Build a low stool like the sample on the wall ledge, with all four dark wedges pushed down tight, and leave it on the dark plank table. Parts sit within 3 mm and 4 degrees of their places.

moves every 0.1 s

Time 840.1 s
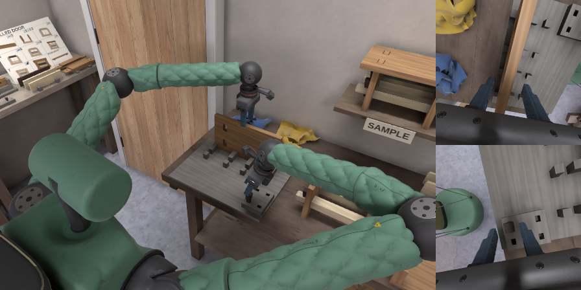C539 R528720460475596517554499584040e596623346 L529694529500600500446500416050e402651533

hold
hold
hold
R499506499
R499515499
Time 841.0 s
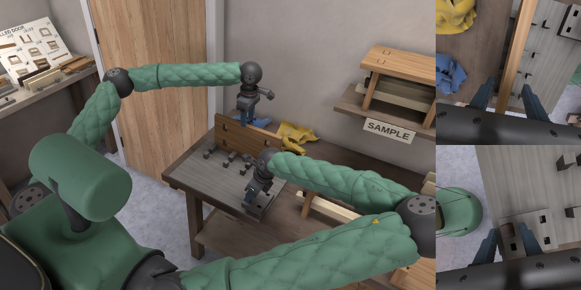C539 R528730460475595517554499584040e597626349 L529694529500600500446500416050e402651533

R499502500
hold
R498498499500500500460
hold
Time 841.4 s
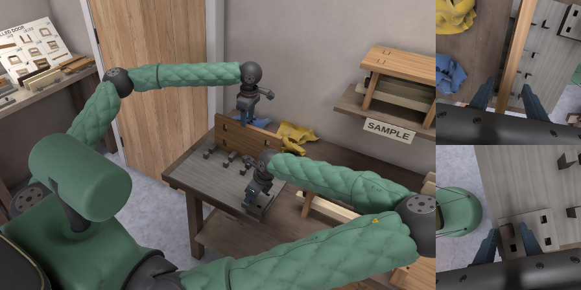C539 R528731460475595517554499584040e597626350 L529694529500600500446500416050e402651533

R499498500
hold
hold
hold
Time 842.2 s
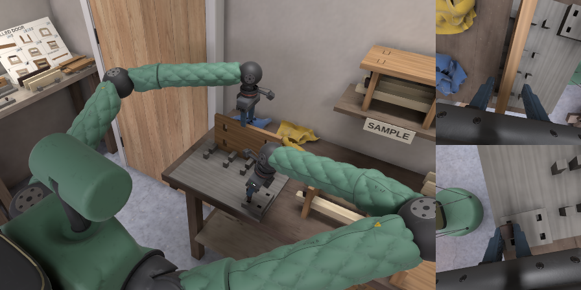C539 R529721460475595517554499584019e596624346 L529694529500600500446500416050e402651533

R518468487
R530480479
R539490473500500501500e511527456
R542495470500500501500e511532455
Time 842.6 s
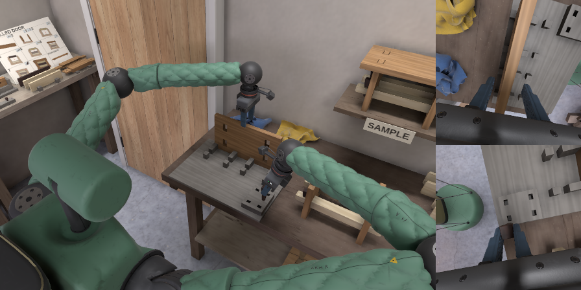C539 R543713450474595517554499584019e598629328 L529694529500600500446500416050e403651533

R544498469500500501500
R543497470
R543496471500500500500
R543496470
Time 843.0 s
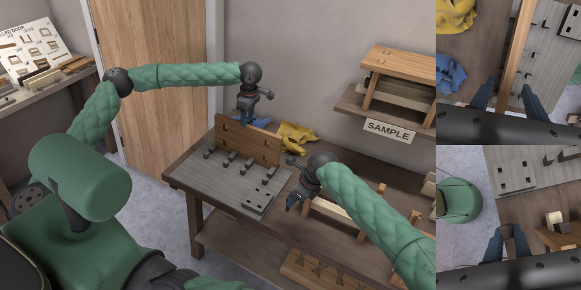C539 R562713437473595518554500584019e600643307 L529694529500600500446500416050e402651533

R544496470500500501500e499533464
R544496470e498533468
R544497470e497532469
R544496470500500500500
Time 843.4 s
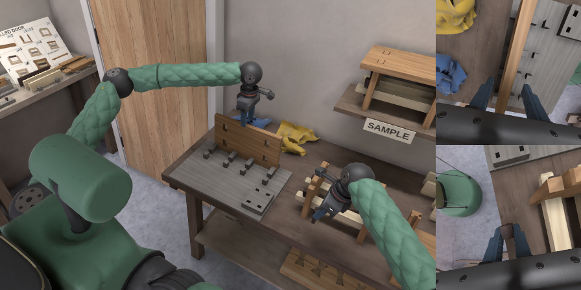C539 R582712424471594518554500584019e598659289 L529694529500600500446500416050e402651533

R543496471
R543495470500500500500
R544496470500500501500
R544496471
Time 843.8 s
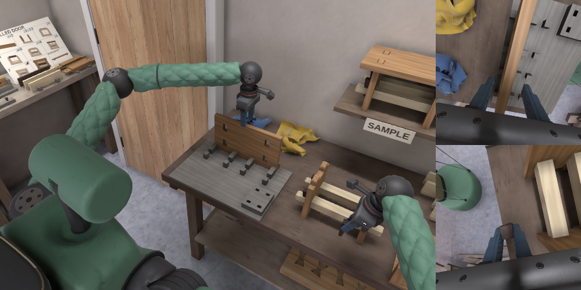C539 R598711413470593519554500584019e595672278 L529694529500600500446500416050e402651533

R544496474500501500500
R541496482501501500500
R539496495
R536496510
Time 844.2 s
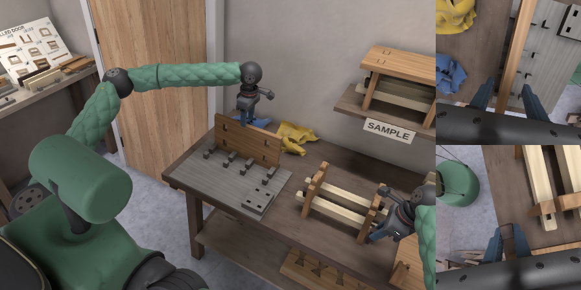C539 R619710406469593520555500584019e594676275 L529694529500600500446500416050e402651533

R532496526e513457536
R529497535e514454545
R522499536e512460545
R515501531e510469542
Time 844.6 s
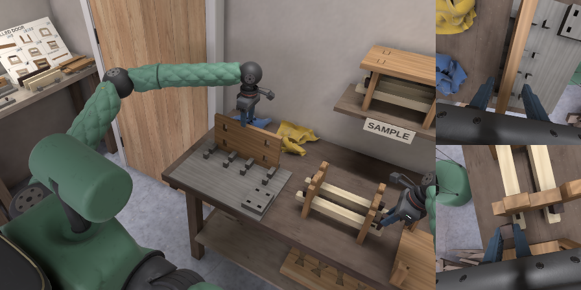C539 R630710418469593519555501584019e599660289 L529695529500600500446500416050e402651533

R504504520
R497504511
R494504505
R495502503
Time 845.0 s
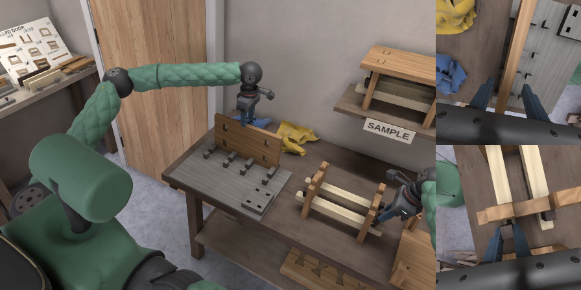C539 R631713424469593520555500584019e600656295 L529694529500600500446500416050e402651533

hold
hold
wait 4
R498497499
hold
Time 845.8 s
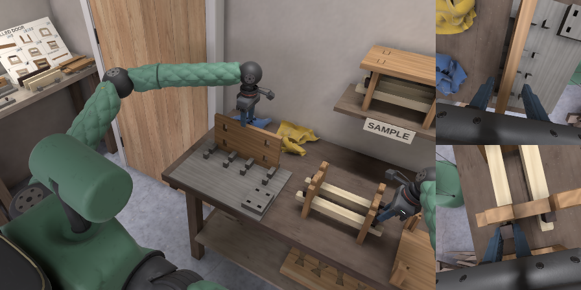C539 R630713425469593520555500584019e600656295 L529694529500600500446500416050e402651533

hold
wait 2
R498499499
R498500500
R498501500
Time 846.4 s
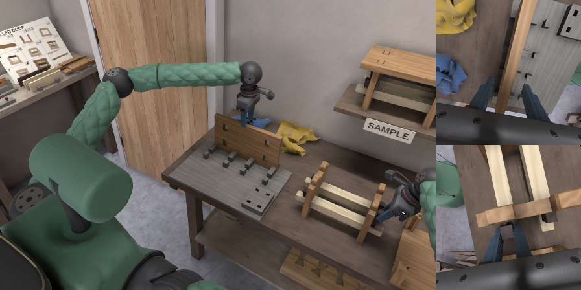C539 R630713425469593520555500584019e600656295 L529694529500600500446500416050e402651533

R497502500500499500500
R497503500
R498504500
R498505499
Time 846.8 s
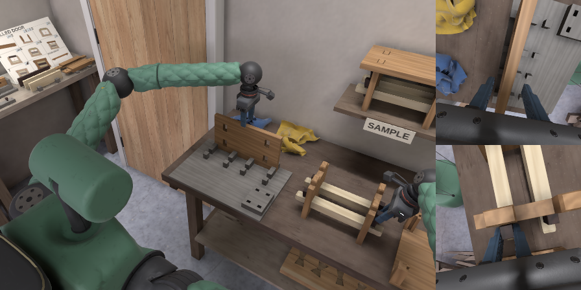C539 R630715425469593520554500584019e600656296 L529694529500600500446500416050e402651533

R498505499
R498506499
hold
hold
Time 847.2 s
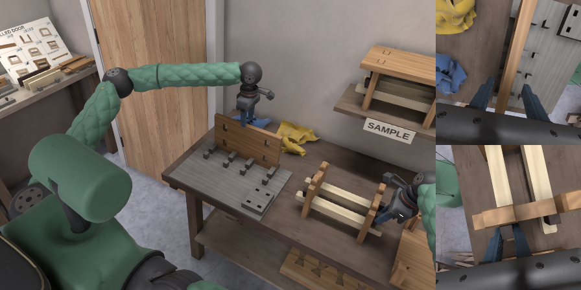C539 R630716425469593520554500584019e600657296 L529694529500600500446500416050e402651533

hold
hold
R498506499
R498511500
R497516500
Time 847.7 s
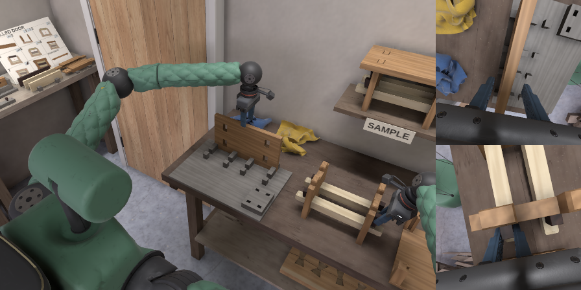C539 R630719425469593520554500584019e600657296 L529694529500600500446500416050e402651533

R497519500
R497518499500501500500
R498514499
R498510499
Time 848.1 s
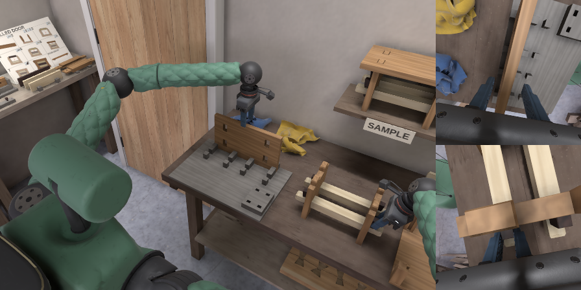C539 R629724426469593521555500584019e601658296 L529694529500600500446500416050e402651533

R499508499
hold
hold
R498503499
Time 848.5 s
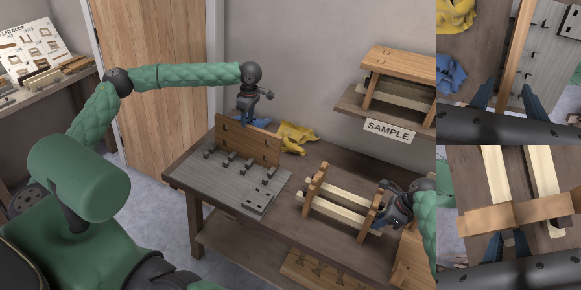C539 R629724426469593521555500584019e601658296 L528694529500600500446500416050e402651533

R498499499500500500521
R498498499
hold
hold
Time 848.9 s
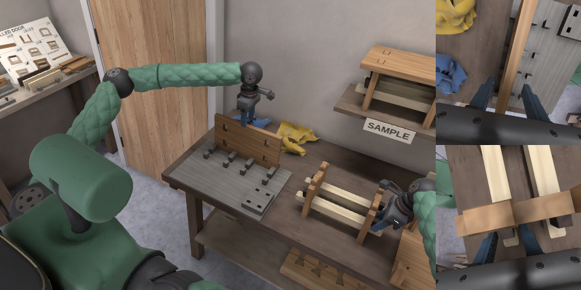C539 R629724426469593521555500584040e601658296 L529694529500600500446500416050e402651533

R498495498 L497499499
R502487496 L498505499
R507477494 L499513500
R513465491 L500524500
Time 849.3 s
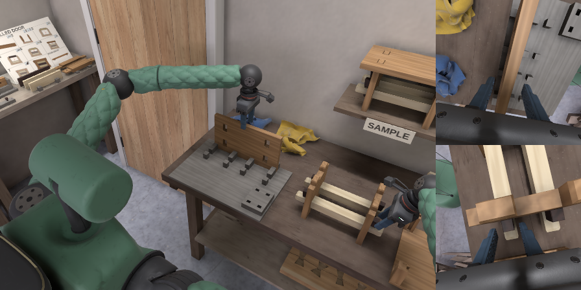C539 R632718424469593521555500584040e600658295 L529698529500600500446500416050e402653533

R518455488 L500533500e509518502
R519452486 L499535499
R520451485e500490506 L499530499500501500500
R519452486e501489509 L499520499
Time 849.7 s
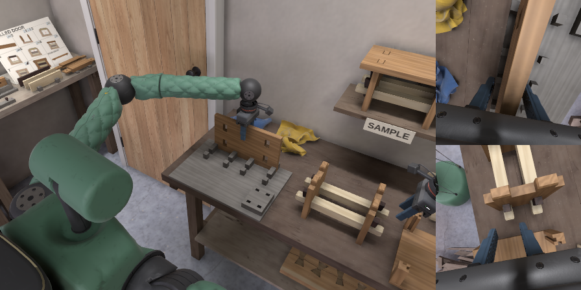C539 R641698418469593521555499584040e599655293 L529712529500600500445500416050e402659535

R518455487 L499512499500500500500
R513465490 L498504500
R507477493 L498500500
R503488496
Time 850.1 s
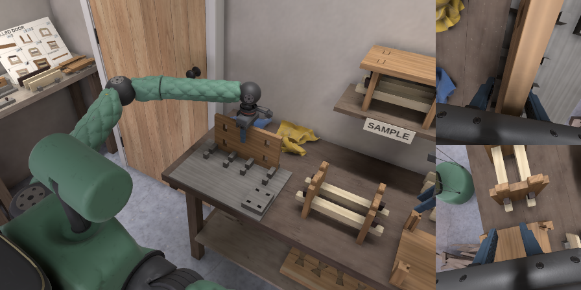C539 R646686414469593521555500584040e599651294 L529715529500600500446500416050e402661535

hold
hold
L499498500500500500460
L498498500500500500460
L498498499500500500460
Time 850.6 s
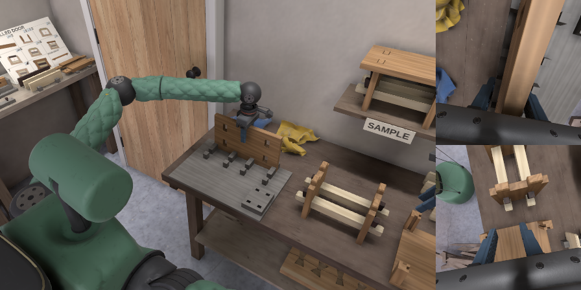C539 R647685414469593521555500584040e599651294 L529715529499600500446500416035e402661535

L498499499500500500465
hold
L499499500
hold
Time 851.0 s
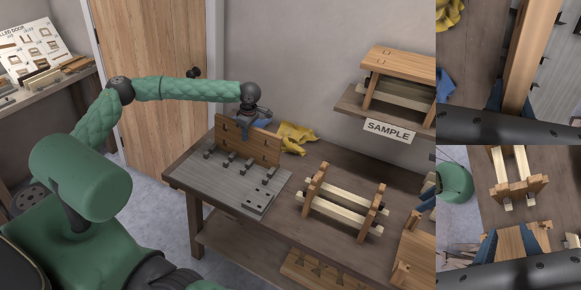C539 R646685414469593521555500584040e599651294 L529715529500600500446500416020e402661535

hold
hold
L499488499
L499476499501500499500
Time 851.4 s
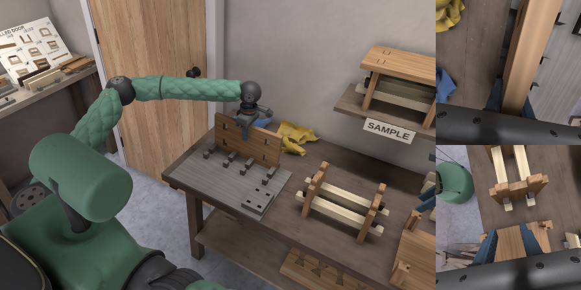C539 R647685414469593521555500584040e599651294 L529713529499600500446499416020e402661535

L502464497503500498500
L506459493505500496500e509481494
L512467488510500493500e509482494
L516480484515500490500e511486494
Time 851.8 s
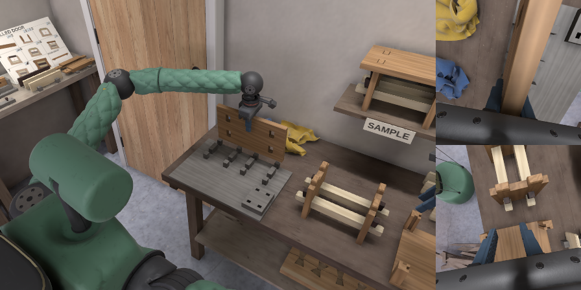C539 R646685414469593521555500584040e599651294 L533700525507599511446513417020e403653533

L519489482516500489500e513489494
L519489483516501490500e516488493
L519488483516501490500e517489493
L519488481517500489500e518489492
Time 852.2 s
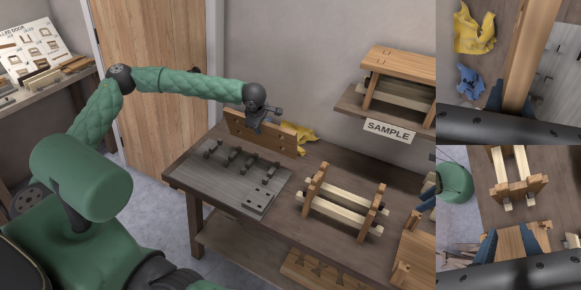C539 R647685414469593521555500584040e599651294 L541697519520593532449538422020e406646531

L519488481516500489500e521490491
L519487481516500489500e523490490
L518487481516500489500e523490490
L518487480517501489500
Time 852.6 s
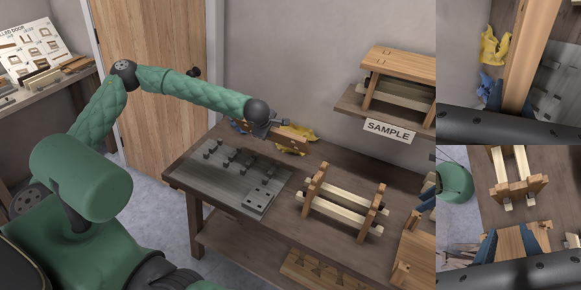C539 R647685414469593521555500584040e599651294 L551692510536576555459565436020e413640527

L519487480517501490500
L521489478516500490500
L524491473515500490500
L527494469514500491500e543496479
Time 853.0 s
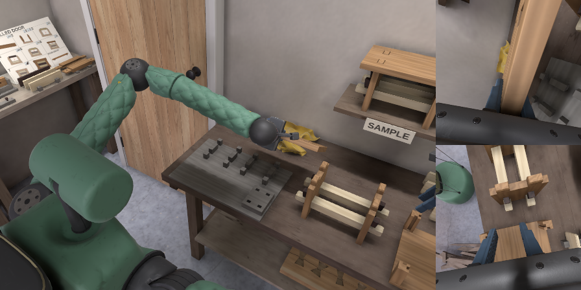C539 R647685414469593521555500584040e599651294 L561689500545555570470583454020e424636521

L532496463513500492500e550497474
L534498460512501493500e553502471
L535500457512501493500e554505469
L534501457511500492500e554506466
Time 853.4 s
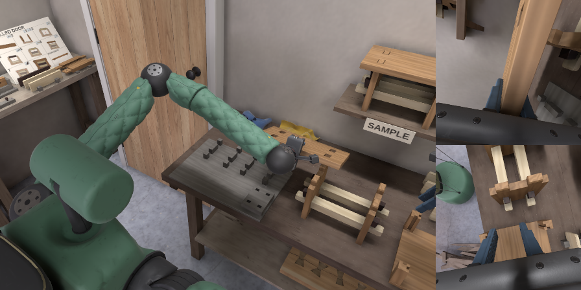C539 R647685414469593521555500584040e599651294 L577690483550537578479593469020e444635509

L534500457511500492500e553507463
L535500457511501493500e552509460
L535500458511501493500e551510457
L535500457512501492500e550512454
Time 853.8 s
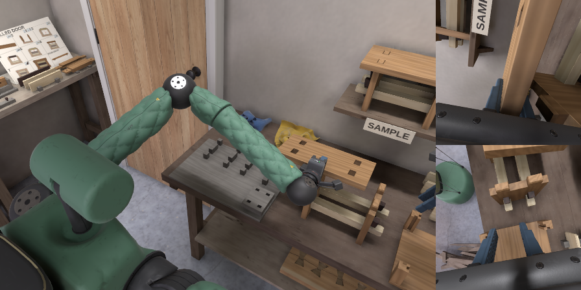C539 R647685414469593521555500584040e599651294 L591691466553522582488598482020e465636492

L534499457512500493500e547514452
L533500457511500493500e545516450
L527502465509501494500e537517458
L518505476507501496500e527525474
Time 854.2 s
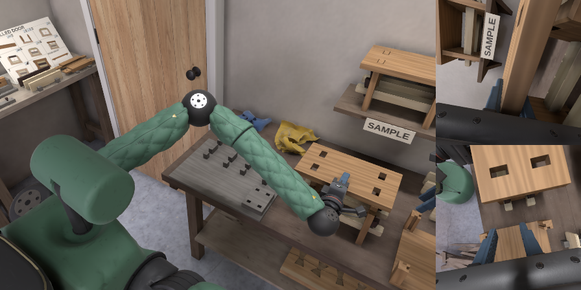C539 R647685414469593521555500584040e599651295 L606693448555503584498600498020e481640474

L508505489504500497500e516529491
L501506497e510526498
Le506516499
hold
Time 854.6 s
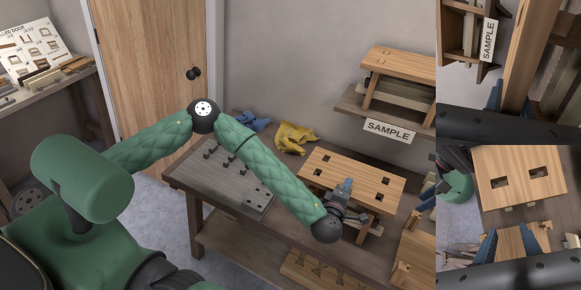C539 R646685414469593521555500584040e599650295 L607696446555500584500600500020e484647473

hold
hold
hold
hold
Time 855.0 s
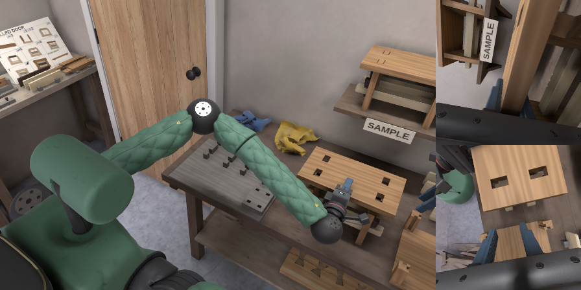C539 R647685414469593521555500584040e598650294 L607695446555500584500600500020e484648473

L498497501
hold
L498496500
hold
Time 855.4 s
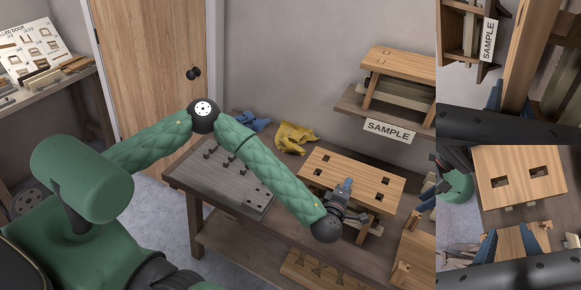C539 R647685414469593521555500584040e599650294 L607695446555501584500600500020e484647473

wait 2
L499498500
hold
L498499500502500499500
L498500500
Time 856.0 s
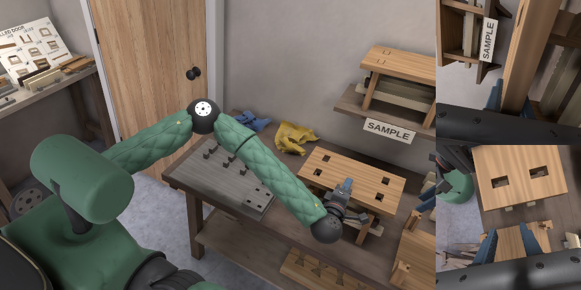C539 R647685414469593521555500584040e599650294 L607696446555500584500600500020e484648473

L498502500
L498503500
L498504500
L498505500
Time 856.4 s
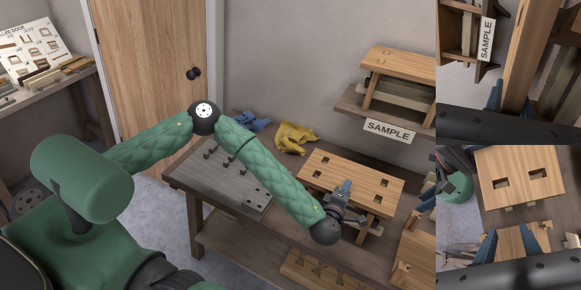C539 R647685414469593521555500584040e599650294 L607698447555500584500600500020e485649473

L498507500
L499509500
L499507500
L499503500
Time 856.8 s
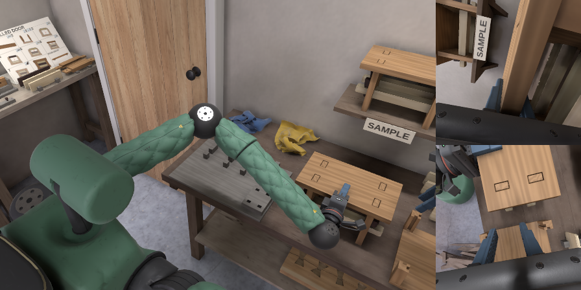C539 R647685414469593521555500584040e599650295 L607703446555500584500600500020e485652473

L498500500502500499500
hold
hold
L499501500501500500528
hold
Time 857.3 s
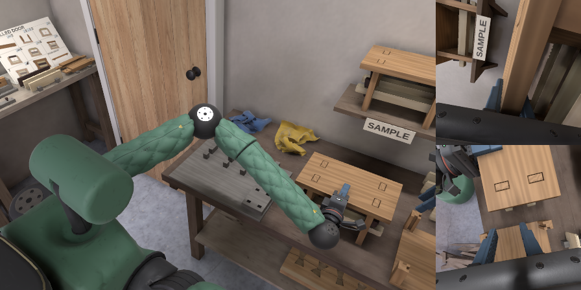C539 R646685414469593521555500584040e599650295 L607703447555500584500600500020e485653473

hold
hold
L498498499
hold
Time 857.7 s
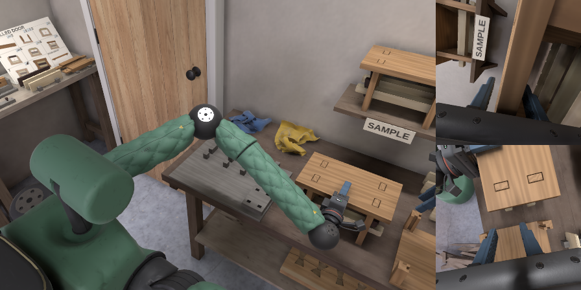C539 R647686414469593521555500584040e599650295 L607704447555499584500600501048e486653473

L497497498
L495498494e505503493
L491498487e506504492
L484499477e506509494
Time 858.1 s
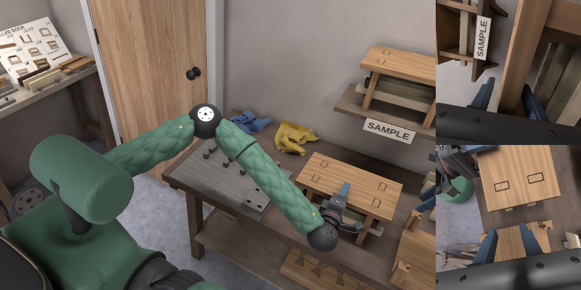C539 R647685414469593521555500584040e599650295 L605703444555499584500600501048e486652472

L478498470e505520500
L472495468e504518501
L468491472e502505499
L462486477e498495501
